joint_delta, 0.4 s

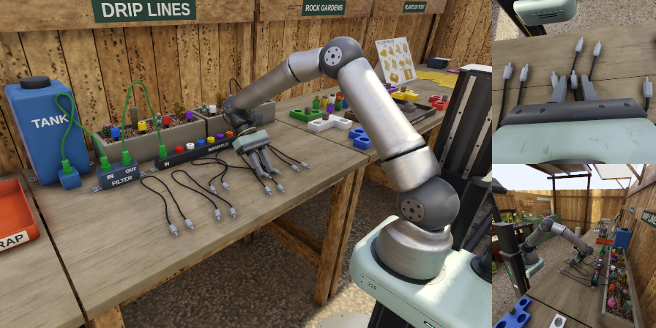R joints 98 43 21 86 -4 95 15, 101 -432 21, 2 68 -73, 100 -3 0, 29. Torso joints 382. Camera 695 148 495, -58 -66 -48, -75 66 2

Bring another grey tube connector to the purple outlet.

R500502499500500498500472
